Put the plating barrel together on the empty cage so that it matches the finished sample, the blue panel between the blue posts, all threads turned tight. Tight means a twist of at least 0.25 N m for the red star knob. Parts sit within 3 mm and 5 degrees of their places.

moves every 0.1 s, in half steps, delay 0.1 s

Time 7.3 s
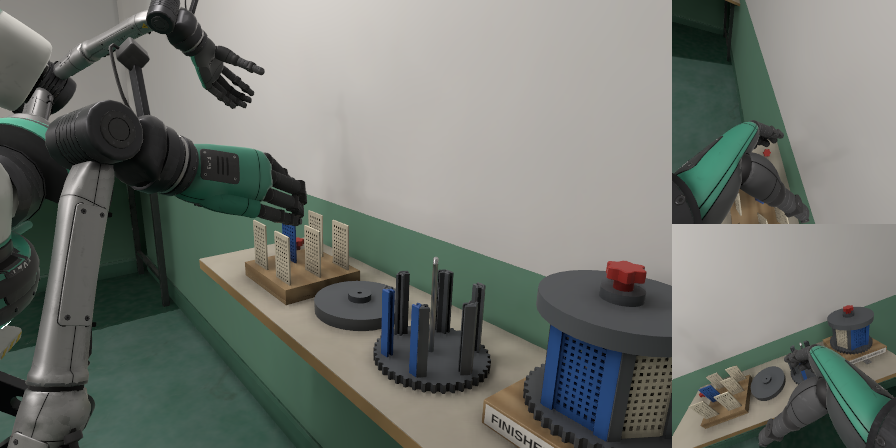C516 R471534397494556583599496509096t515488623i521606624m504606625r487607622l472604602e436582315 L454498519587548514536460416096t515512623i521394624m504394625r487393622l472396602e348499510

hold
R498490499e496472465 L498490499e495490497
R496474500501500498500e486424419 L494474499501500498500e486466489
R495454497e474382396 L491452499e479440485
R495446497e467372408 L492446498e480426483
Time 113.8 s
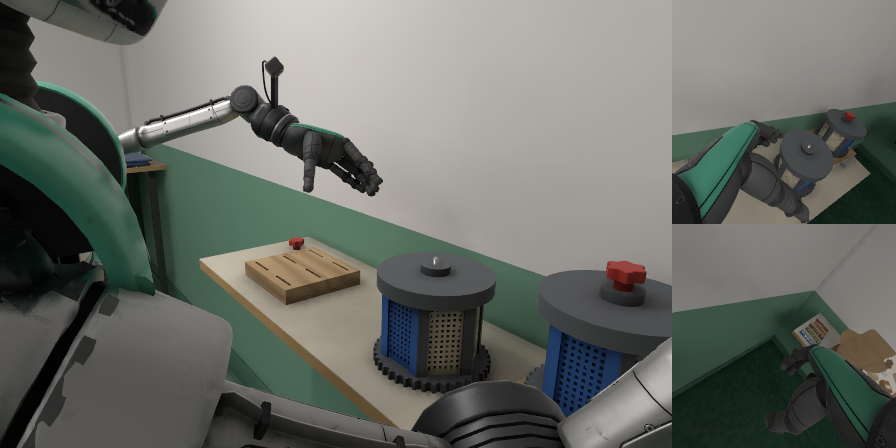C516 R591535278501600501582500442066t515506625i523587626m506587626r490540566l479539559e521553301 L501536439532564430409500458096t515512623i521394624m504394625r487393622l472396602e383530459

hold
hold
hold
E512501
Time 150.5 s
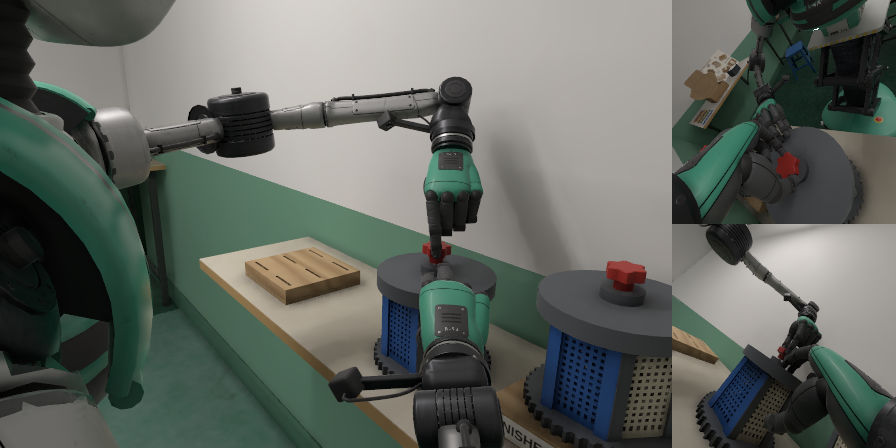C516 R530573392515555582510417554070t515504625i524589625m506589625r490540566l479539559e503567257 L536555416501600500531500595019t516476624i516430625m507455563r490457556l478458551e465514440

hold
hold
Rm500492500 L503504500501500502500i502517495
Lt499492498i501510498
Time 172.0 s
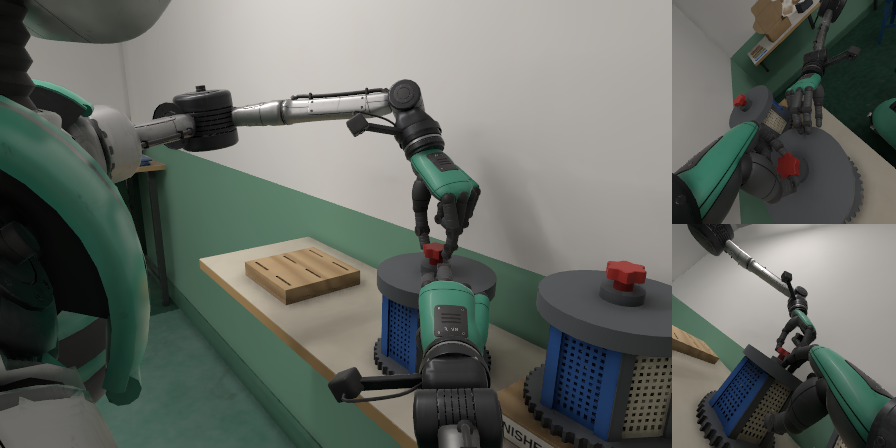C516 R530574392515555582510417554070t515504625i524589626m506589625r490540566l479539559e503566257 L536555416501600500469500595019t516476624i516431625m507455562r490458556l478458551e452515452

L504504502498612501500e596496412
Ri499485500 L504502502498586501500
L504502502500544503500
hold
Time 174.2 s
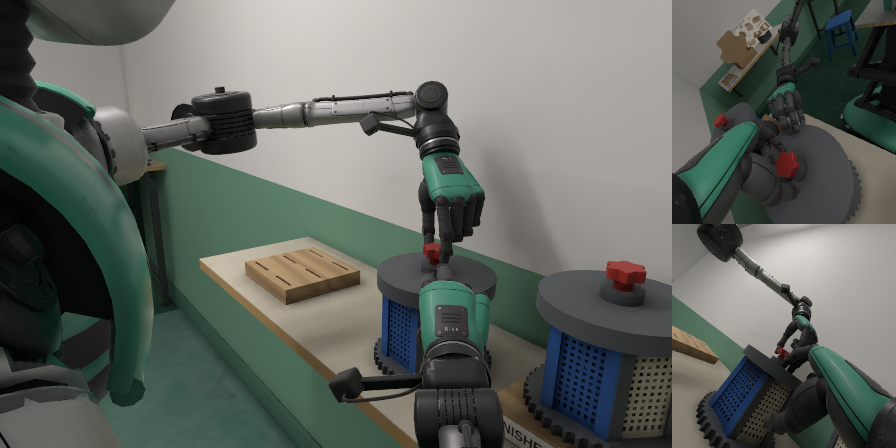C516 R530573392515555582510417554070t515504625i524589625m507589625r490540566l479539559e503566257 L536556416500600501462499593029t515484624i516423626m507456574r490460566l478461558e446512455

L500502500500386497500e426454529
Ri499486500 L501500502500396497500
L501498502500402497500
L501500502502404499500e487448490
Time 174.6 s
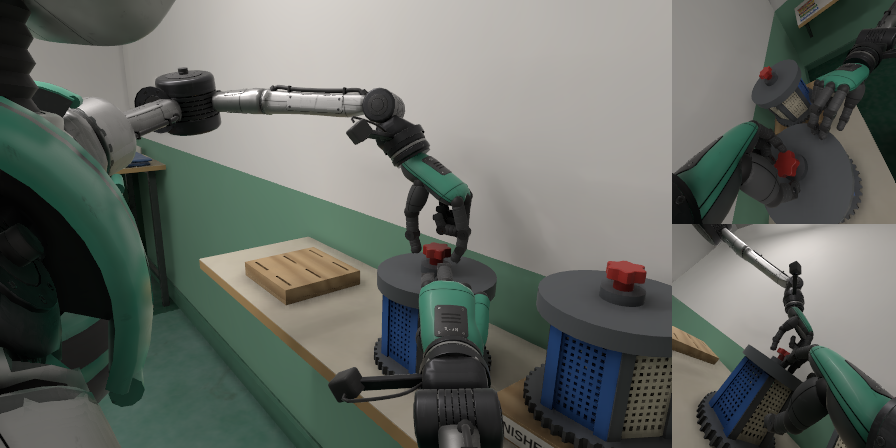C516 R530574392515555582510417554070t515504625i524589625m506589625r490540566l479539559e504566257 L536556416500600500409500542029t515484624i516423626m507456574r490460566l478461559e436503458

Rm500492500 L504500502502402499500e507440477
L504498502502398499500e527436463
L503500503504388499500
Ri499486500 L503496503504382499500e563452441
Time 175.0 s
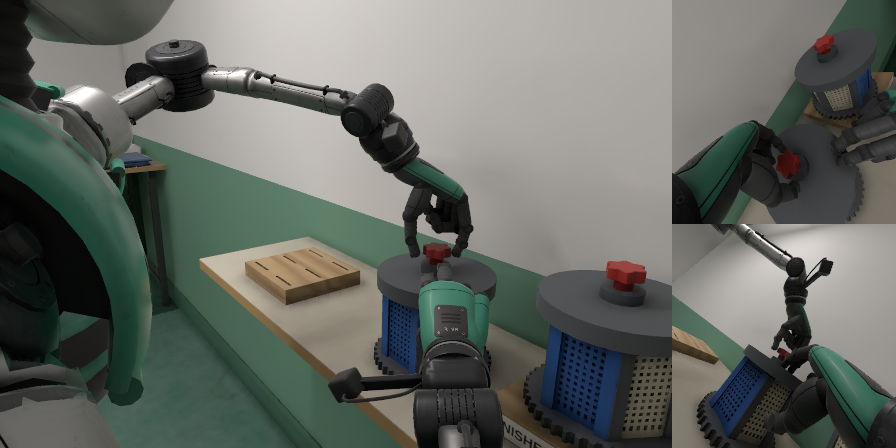C516 R530574392515555582510417554070t515504625i524589625m506589625r490540566l479539559e503566257 L536556416500600498403500476029t515484624i516423626m507456574r490460566l478461559e440492452

L503498503504378499500
L504496502506378501500e583470418
L503498500504378502500
L502496499504378502500
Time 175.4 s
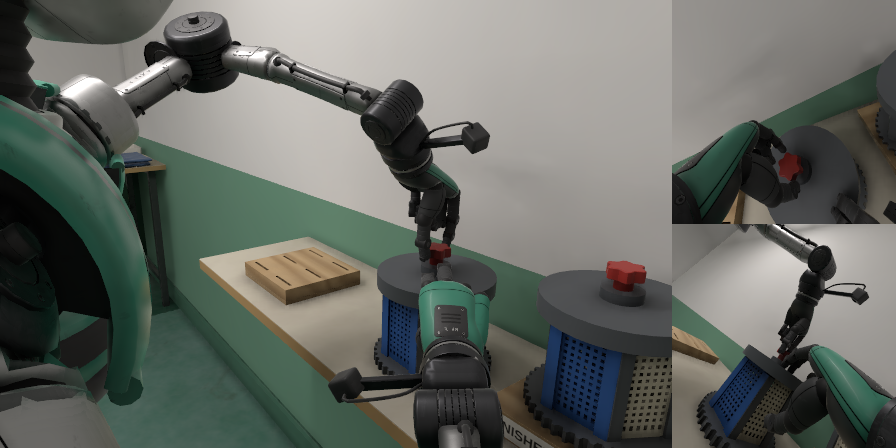C516 R530574392515555582509417554070t515504625i523589625m506589625r490540566l479539559e504566257 L536556416501600499452499412029t515484624i516423626m507456574r490460566l478461559e455487438

L502498499503378500500e578520422
L502498499503378500500
L503498497501378502500
L500502497500400503500
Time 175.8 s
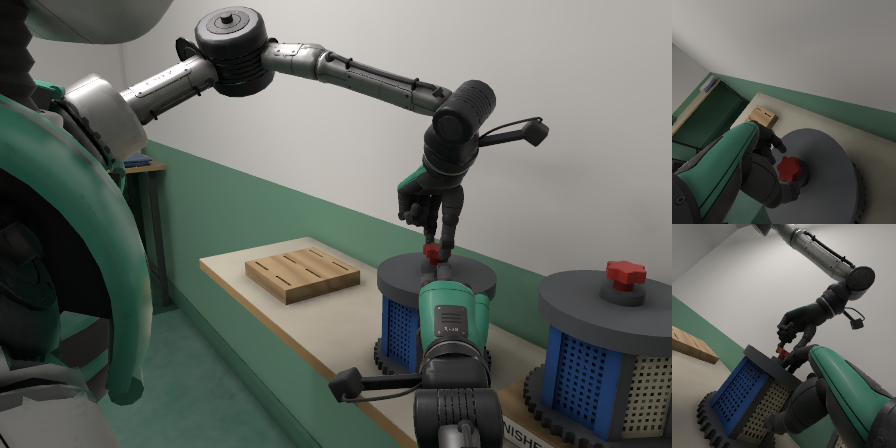C516 R530574392515555582510417554070t515504625i523589625m506590625r490540566l479539559e503566257 L536555417502600500534499406030t515485624i516423626m507456574r490460566l478461559e469493424

L500502497500444503500
hold
Rm500492500
hold
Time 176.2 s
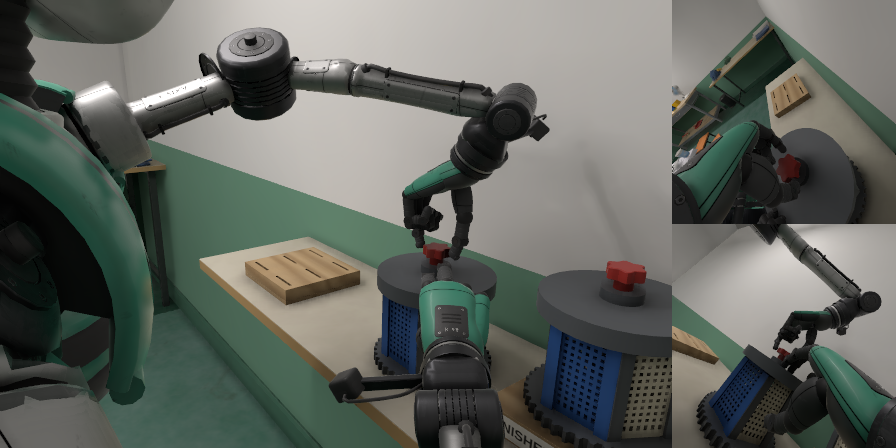C516 R530574392515555582509417554070t515504625i523589625m506590625r490540566l479539559e503566257 L536556416500600500565499424030t515484624i516423626m507456574r490460566l478461559e473496421

Lt500498500i499502500
Lt500492500i499508500
Lt501488500i500512500
Ri500486500 Lt500489500i500511500
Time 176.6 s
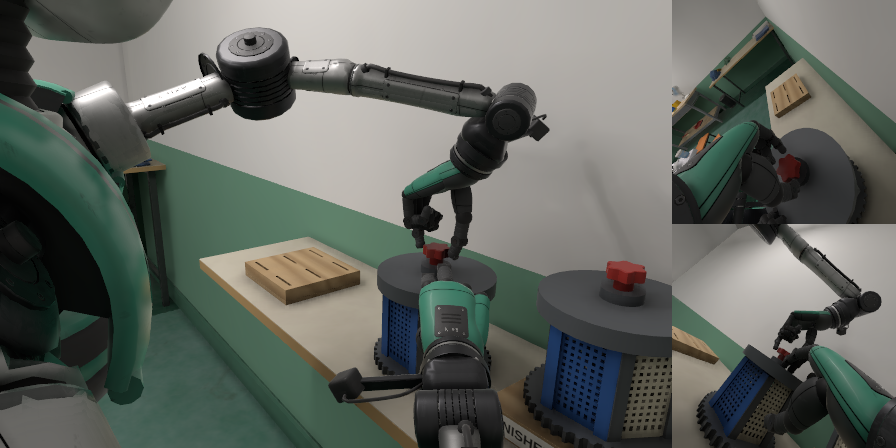C516 R530574392515555582510417554070t515504625i523589625m506590625r490540566l479539559e503566257 L536556416500600499565499424023t515480624i515427626m507456574r490460566l478461559e473496421

Lt500502500
Lt501494498i501507498
Ri499486500m500491500 Lt501487497i502513496m500500497r500500497l501499498
Lt502479495i503517494
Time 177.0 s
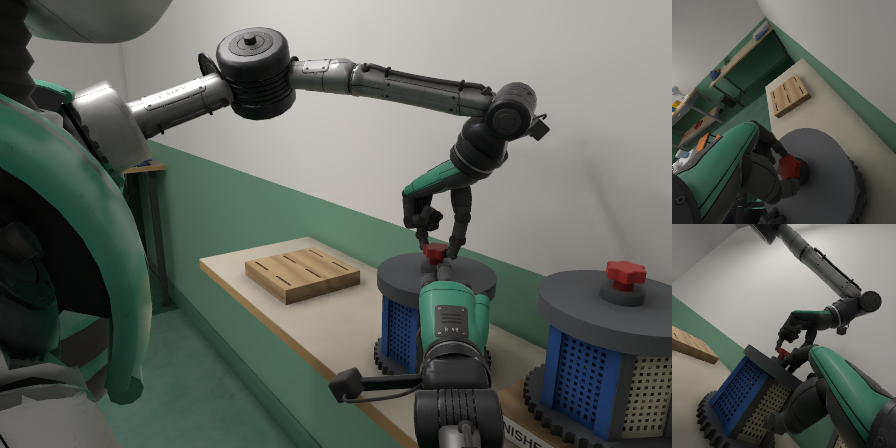C516 R530574392515555582510417554070t515504625i524589625m506590625r490540566l479539559e503566257 L536556416500600499565499424021t515480625i515432626m507456574r490460566l478461559e473496421

L503500500500504500500m500500497r500500497l501499497
L501500502500538500500m500500497r500500497e484476513
L503502503500578500500m500500497l500500498
L501502504500604500500m500500497r500500497l500500498
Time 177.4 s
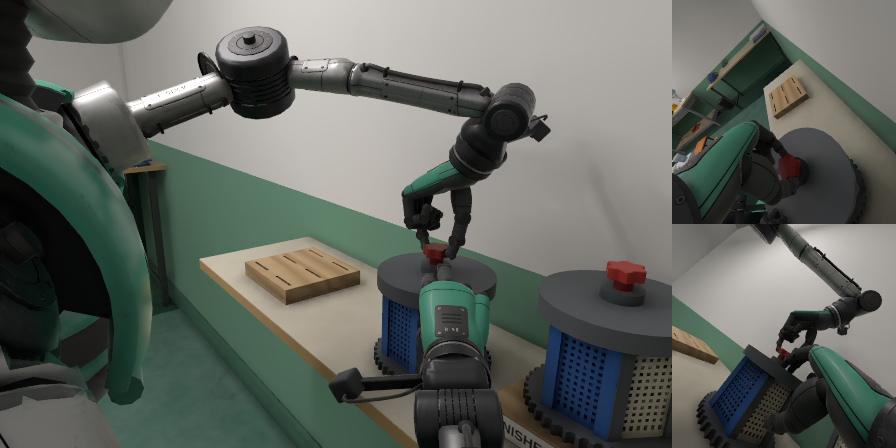C516 R530574392515555582510416554070t515504625i524589625m506590625r490540566l479539559e503566257 L536556416501600500551499414019t515479624i515433625m507456570r490460562l479460556e469493424

L501502504498608501500e444464558
L501504504498610501500m500500497r500499497l500499498
Rm500491499 L501506504498610501500e432482568
L501506504498610501500t499481496i502516496m500500497r500499498l500499498
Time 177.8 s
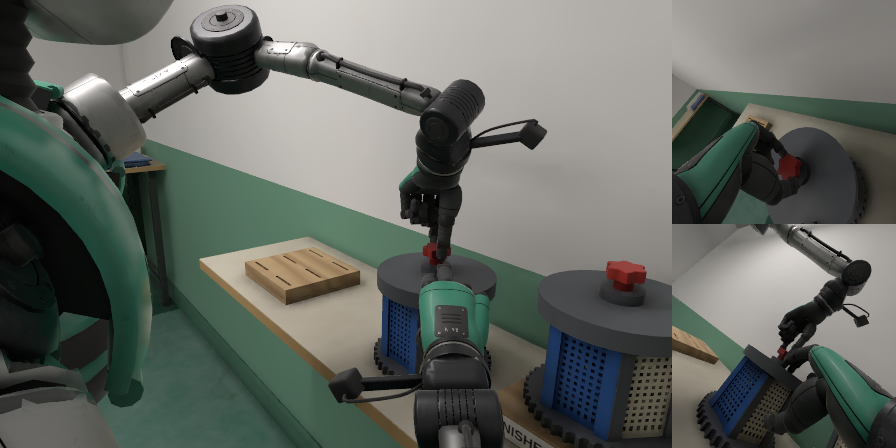C516 R530574392515555582510417554070t515504625i524589625m506590626r490540566l479539559e504566257 L536556416501600500478500402019t517479624i515433625m507456566r490459559l478460553e457487436

L500508503498610501500e426506570
L500508503498610501500m500499498r500499498l500499498e424522572
L498510504497610503500e428532566
L498510504497608503500e437542559
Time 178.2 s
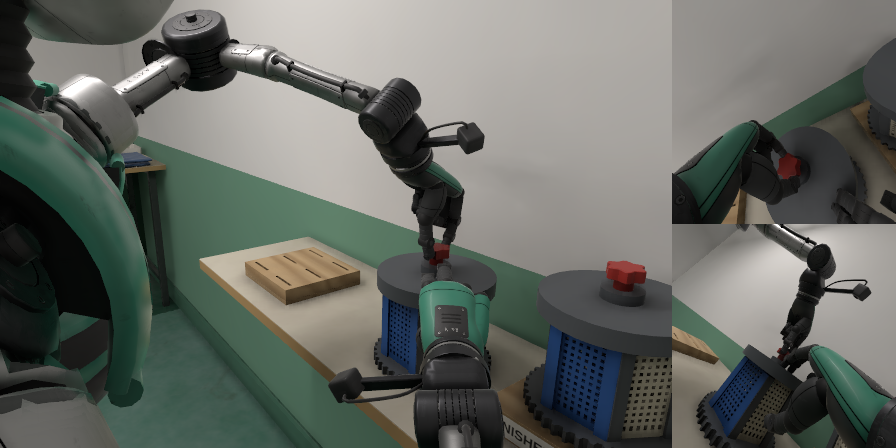C516 R530574392515555582510417554070t515504625i524589625m507590625r490540566l479539559e504566257 L536555415501600500417501444019t518478624i515432625m507456564r490458557l478458551e443490449

L498510504497606503500t497482496i503518495r499499499e451546547
L498512504496602501500e466550538
L500512503496598501500
Re500500500 L500510503497596503500e502572522
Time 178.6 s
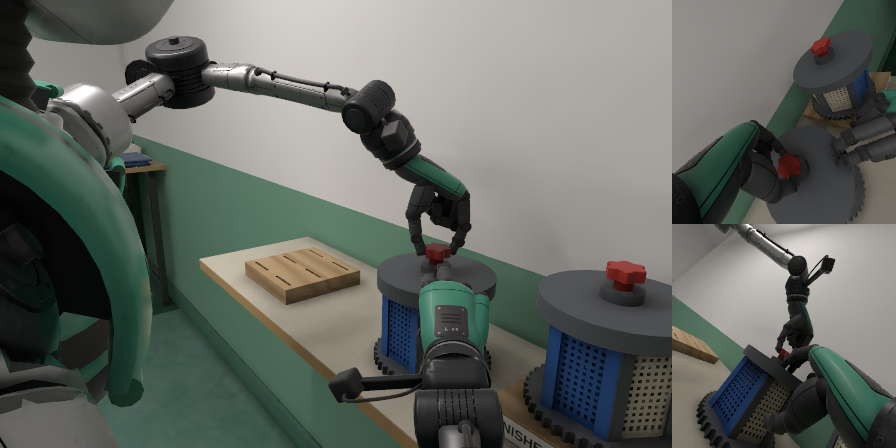C516 R530574392515555582510417554070t515504625i524589625m507589625r490540566l479539559e503566257 L536555416501600500401501513019t517477624i515431625m507455563r490457556l478458551e435498456

L500510503497598503500e520586515
L500510503495602504500
L500510503495606504500t497483496m500500499
L500508503497610503500
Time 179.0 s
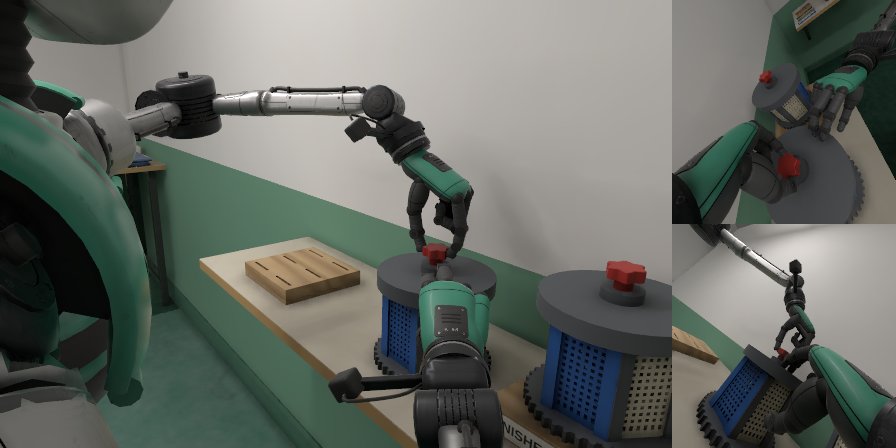C516 R530574392515555582510417554070t515504625i524589625m507589625r490540566l479539559e503566257 L536555416501600501430500572019t516477624i515431625m507455563r489457556l478458551e442512457

Rm499491500 L501506504497612503500e588522450
L504506505497612503500
Ri499486500 L504504505498612504500
L503504503500598503500e584494417
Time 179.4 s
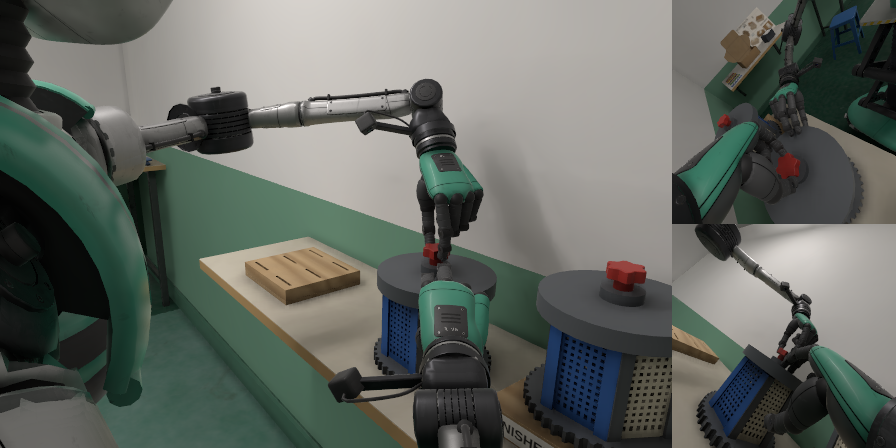C516 R530574392515555582510417554070t515504625i524589625m506590625r490540566l479539559e503566257 L536555416501600500509500600019t515477624i515431626m507455562r489457556l478458551e459515445

L504502502500560503500
L504502502
hold
hold
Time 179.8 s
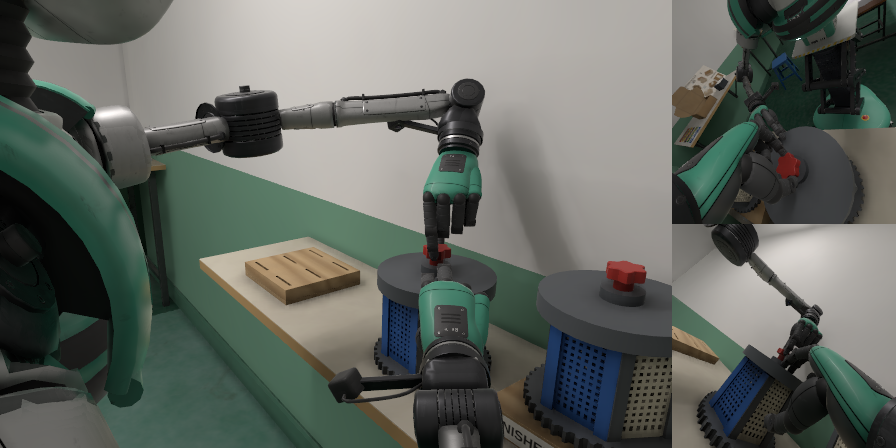C516 R530574392515555582509417554070t515504625i523589625m506589625r490540566l479539559e503566257 L536556416501600500534500594019t515477624i515431626m507455562r489457556l478458551e466514439

Rm501491499 Lt500485496i503518495
Lt499493499i501508499
Lt500501500i499500500
Li500499500
Lt500502500i500499500
Lt499502500i500499500
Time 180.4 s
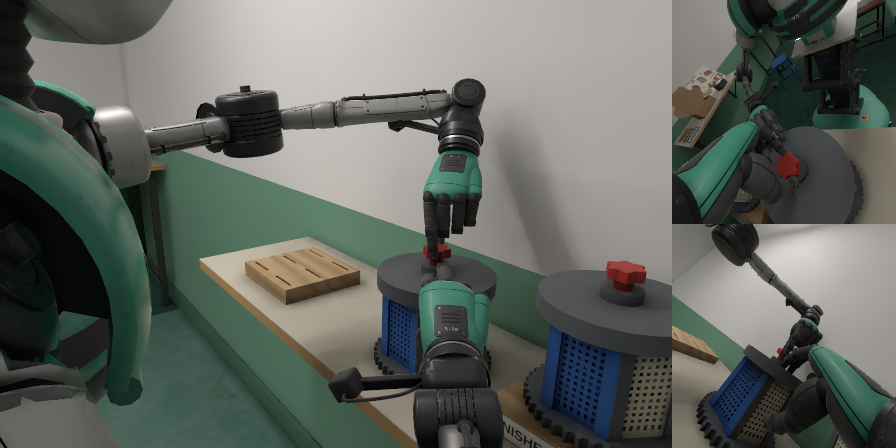C516 R530574392515555582510417554070t515504625i524589625m507589625r490540566l479539559e503566257 L536556416501600500534500594022t515478625i515429626m507455562r489457556l478458551e466514438

Lt500504500i500497500
Lt500505500i500493499m500501505r500501504l501502504
Lm500501506r500501503l500501503
Li500497500m500500506r500502506l501502506
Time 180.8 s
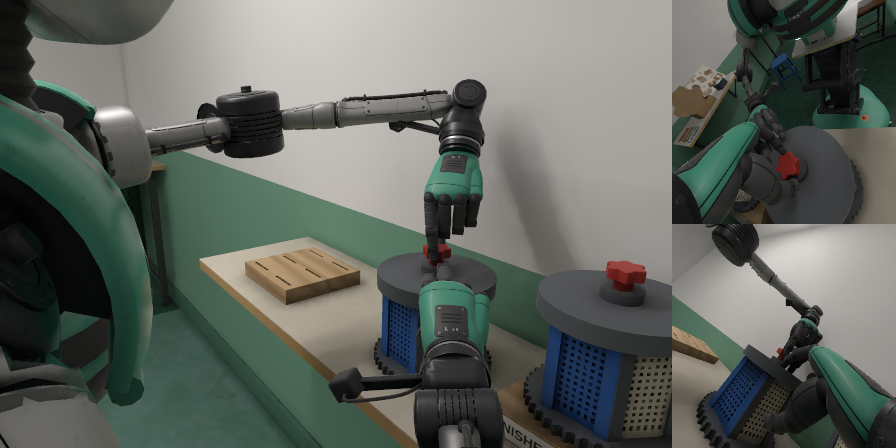C516 R530574392515555582510417554070t515504625i524589625m507589625r490540566l479539559e504566257 L536556416500600500534500594028t515483625i515424626m507456565r490458558l478459553e466514438

Rm499491500 Lm499500506
L501502502500468500500i500501500m499500506l500500503
L501504502500422500500r500500502l500500502
L500504503500388500500m500500502r500500502e401498590
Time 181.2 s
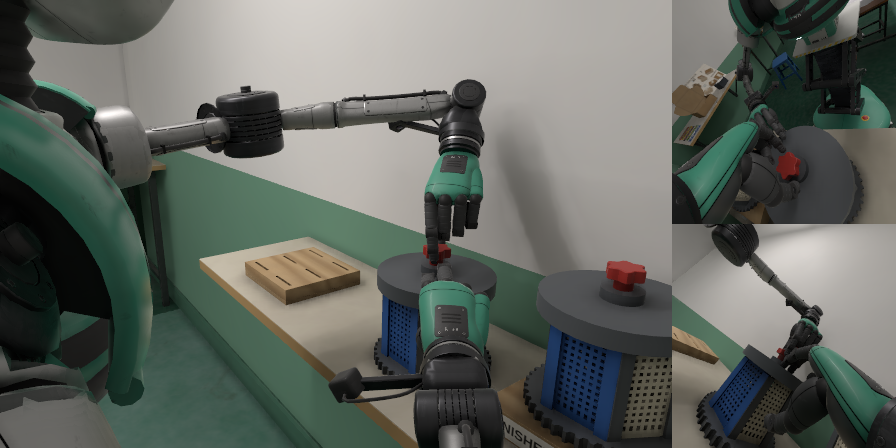C516 R530574392515555582509416554070t515504625i524589625m506590625r490540566l479539559e504566257 L536556416500600501512499599030t515484625i515422625m506456573r490460563l478460557e461515444

L498504501500378500500
L499502498502378499500r500500502l501500501e399474563
L502502499502380499500
L503500500500386497500e430448525
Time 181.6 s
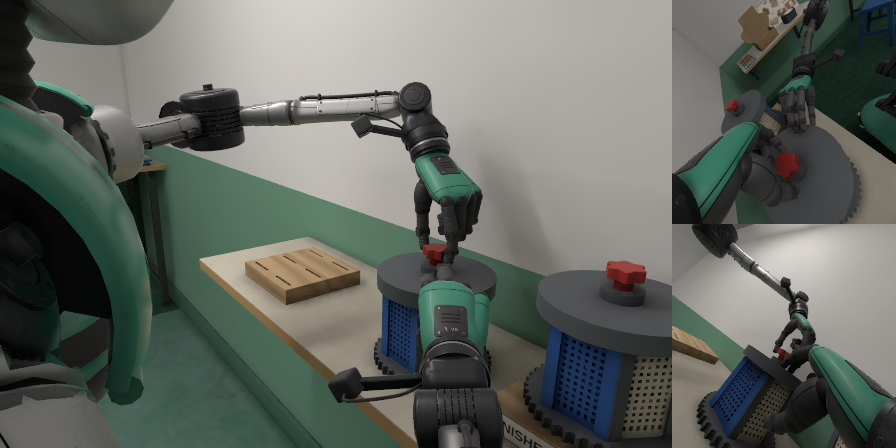C516 R530573392515555582509417554070t515504625i524589625m506589625r490540566l479539559e503566257 L536556416499600501435499576030t515484625i515422625m506456574r490460565l479461559e442510457

Ri499486499 L501502502500396497500r500500501l500500501
L501500502500402497500
Rm500492499 L501502502500404497500e492446486
L503500503502404499500e504438476
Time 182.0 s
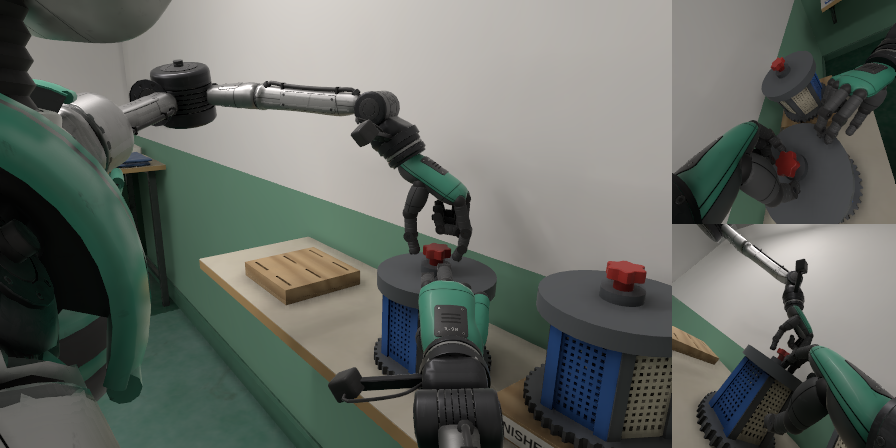C516 R530574392515555582509417554070t515504625i523589625m506589625r490540566l479539559e504566257 L536556416500600500403500526030t515484625i515422625m506456574r490460566l478461560e435500457

Rm501492499 L503498503503400500500
Ri500486500 L504498502504392499500e545442451
L504498502504382499500
Rm500492500 L504496502504378499500e576458426
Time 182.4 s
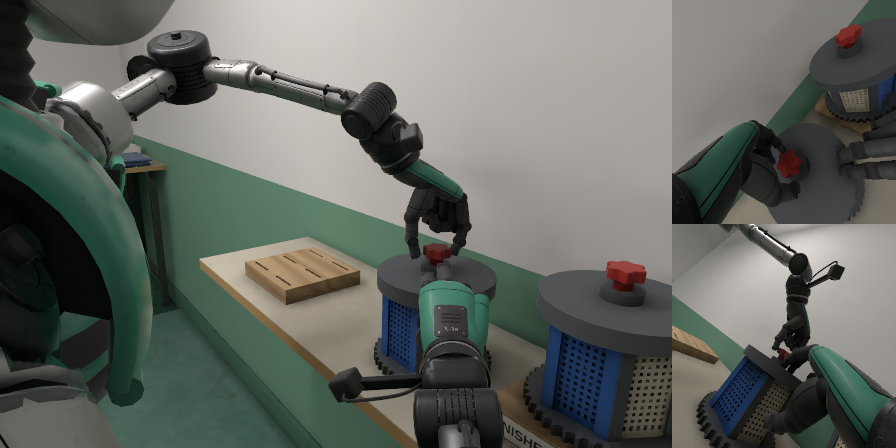C516 R530574392515555582510417554070t515504625i524589625m507589625r490540566l479539559e504566257 L536556416500600499415500448030t515484625i515422625m506456574r490460566l478461560e443489448

L501496502504378499500
Ri499486501 L501498502506378501500e583486415
L502498499504378502500
L503498497503378500500
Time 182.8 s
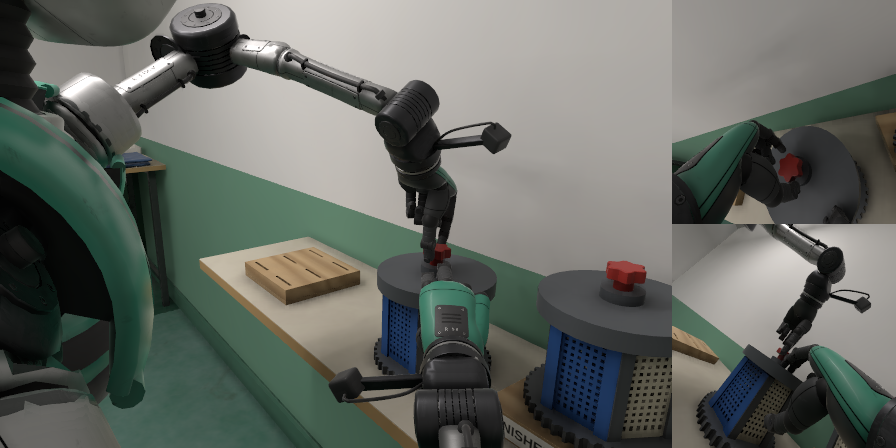C516 R530574392515555582510417554070t515504625i524589625m507589625r490540566l479539559e503566257 L536556417501600499472500404030t515484625i515422625m506456574r490460566l478461560e459486433

L500498497503378500500e570534428
L502500499501378502500t501498500
L500500497501400502500
L500502497500444503500t500499500
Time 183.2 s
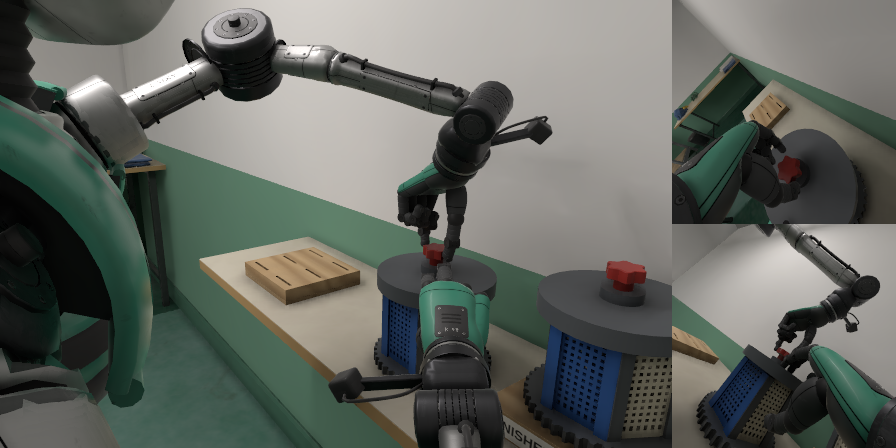C516 R530574392515555582510417554070t515504625i524590626m507590625r490540566l479539559e503566257 L536556416501600500558499419029t515484625i515422625m506456574r490460566l478461560e471494421

Ri498486500
Ri498486499m499491500
hold
Lt500498500i500502500
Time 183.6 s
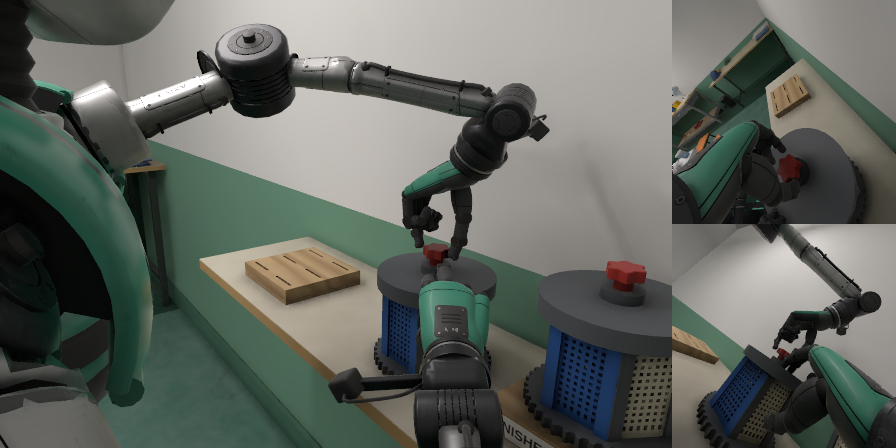C516 R530574392515555582509417554070t515504625i523589625m506589625r490540566l479539559e503566257 L536556416500600500564500423029t515483625i515422625m506456574r490460566l478461560e472496420

Lt500492500i500508500
Lt500488500i500512500
Ri500486500m500492500 Lt500495500i500512500
Lt501496499i501501499l500500499
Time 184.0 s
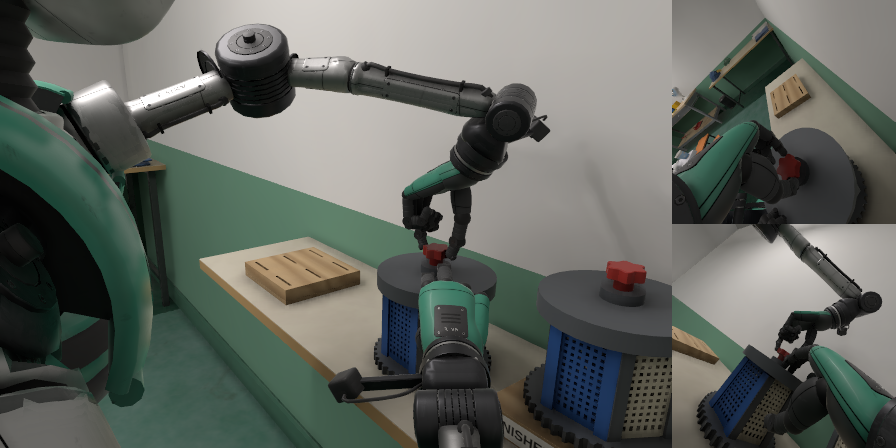C516 R530574392515555582509417554070t515504625i523589625m506589625r490540566l479539559e504566257 L536556416500600500564500423020t515479625i515431626m506456574r490460566l478461560e473496420

Lt501488497i502507497m500500497r500500497l501500498
Lt502479494i503515495l501500497
Lt502479494i502516495m500500497r500500497
L503500503500504500500t502477494i502518495m500500497r500500497l501500497
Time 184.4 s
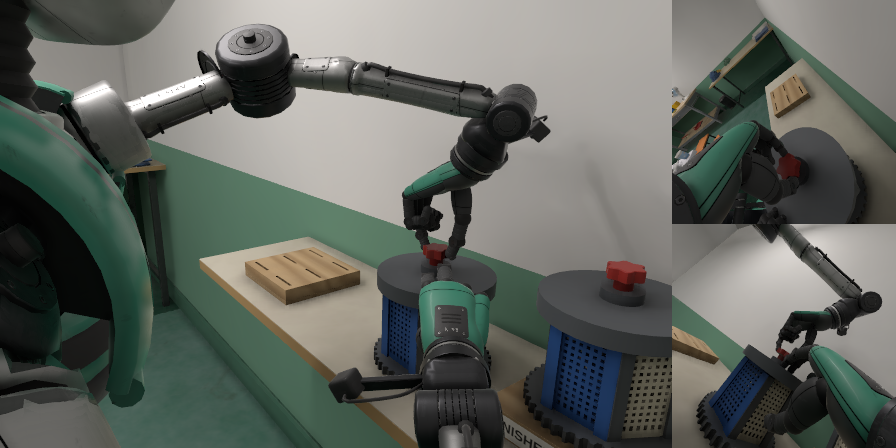C516 R530574392515555582509417554070t515504625i524589625m506590625r490540566l479539559e503566257 L536556416500600500564500423019t515478624i516432625m506456571r490460563l479461557e473496420

Ri499486500 L501500504500538500500m500500497e481476515
L501500504500580500500m500500497r500500497l500500498
Rm500491499 L499502506500606500500m500500497r500499497l500500498
L499504506498612501500e439462562
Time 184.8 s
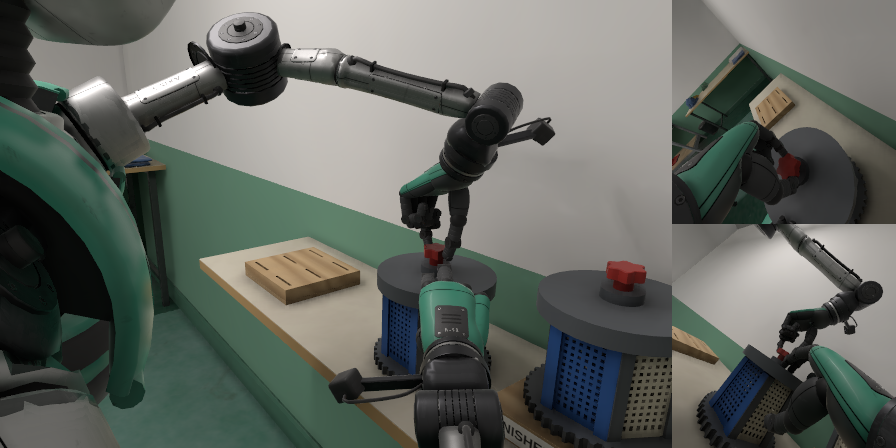C516 R530574392515555582509417554070t515504625i524590625m506590625r490540566l479539559e504566257 L536556416501600500525500403019t516478624i516432625m506456567r490460560l479461554e467490426

L501504507498614501500m500500497r500499497l500499498
L502504506498614501500e430484572
L501506504498614501500
L499508506497614503500m500499498r500499499l500499499e422510576
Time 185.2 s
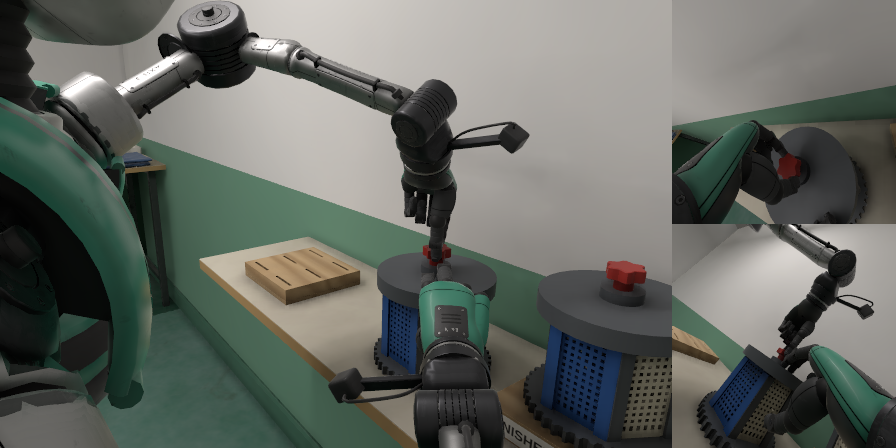C516 R530574392515555582510417554070t515504625i524589625m506590625r490540566l479539559e504566257 L536556416500600500450500414019t517478624i516433625m506456564r490459557l478460552e453486439

L498508504497614503500e423522573
L500510503497614503500e426532567
L500510503497610500500t497477494r500499499l500499499e437542559
Rm500491500 L500510503497604500500e452546546
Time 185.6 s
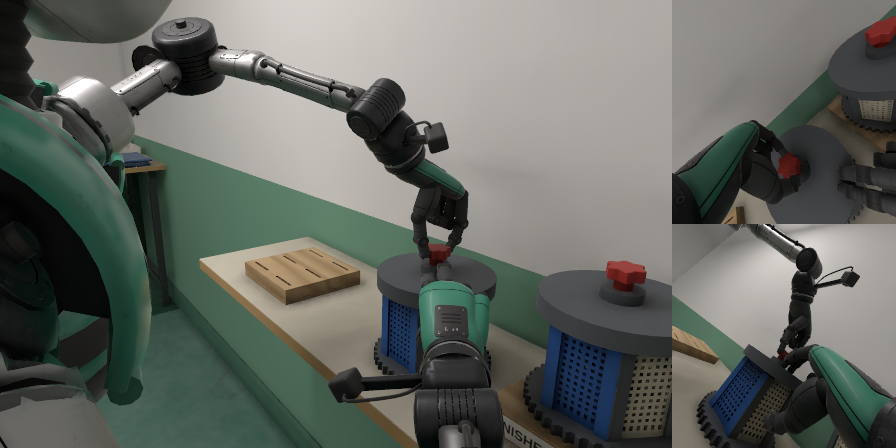C516 R530574392515555582509417554070t515504625i524589625m506590625r490540566l479539559e504566257 L536555416500600500404500473019t518477624i516432625m506455563r490458556l478458551e439491452

L498510501496600501500e468550536
L500510503497598503500e488566530
Re500500500 L501510502497600503500e506588526
L501510502497604503500e523598515
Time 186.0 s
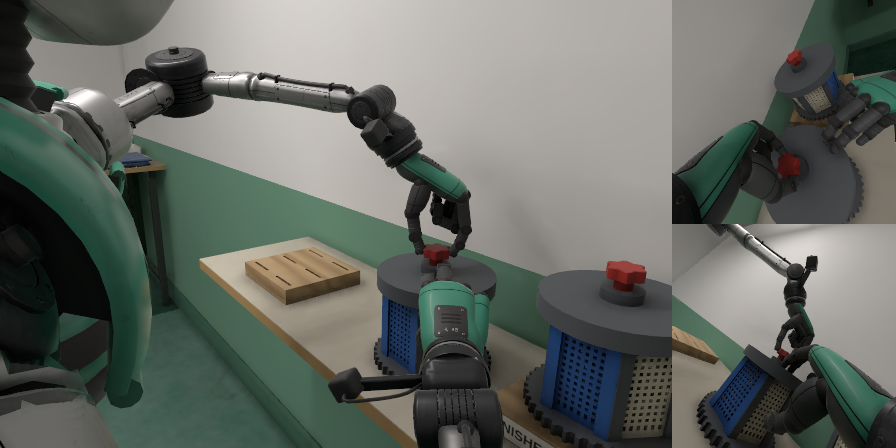C516 R530574392515555582510417554070t515504625i524589625m506590625r490540566l479539559e504567257 L536555416500600501408500539018t516476624i516431625m506455563r490457556l478458551e436503458

L500510503496608501500e542580497
L500508503496612501500e562554478
L501506502497612503500t499480495e578532460
L501506502498602501500
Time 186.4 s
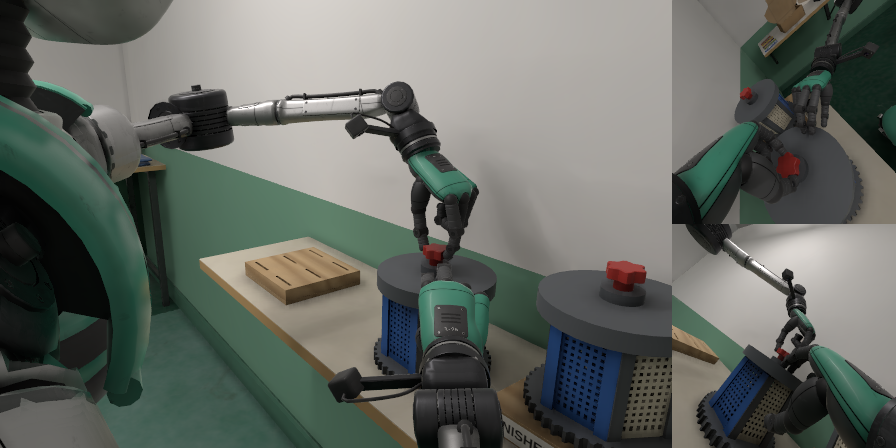C516 R530574392515555582509417554070t515504625i524589625m506589625r490540566l479539559e503566257 L536555416501600500458500591018t516476624i515430625m506455563r490457556l478458551e447515455

L501506502498588501500i503520494
L501504502498576501500
L501504502498564501500e555498450
L501504502500544503500
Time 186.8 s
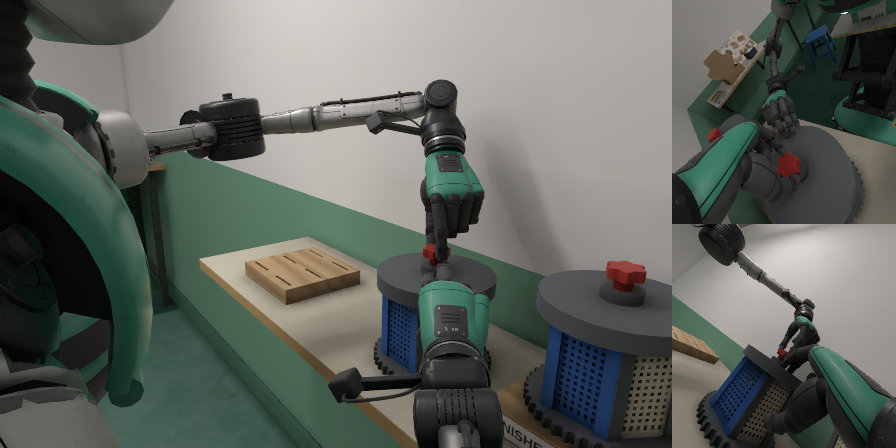C516 R530574392515555582509417554070t515504625i524589625m506589625r490540566l479539559e503566257 L536556416501600499509501600018t520476624i515430625m506455563r490457556l478458551e460517445

L501504502501526502500t493481494
Rm500491499 L500504500501518502500
L500502503500516500500e513492487
L501500502500498500500
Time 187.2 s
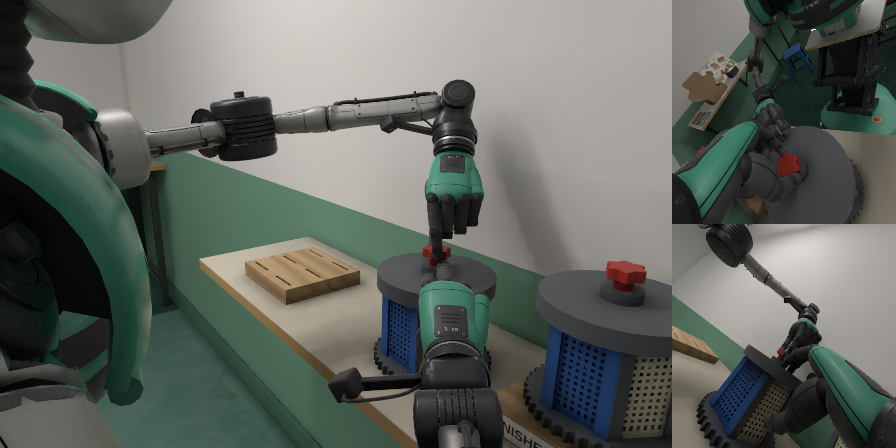C516 R530574392515555582509417554070t515504625i524589625m506589625r490540566l479539559e503566257 L536556416501600499523501597018t520476624i515430625m506455563r490457556l478458551e464516441

Lt491481494
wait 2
Ri499486501 L503502500
L503502500500504500500
L503500500500514500500
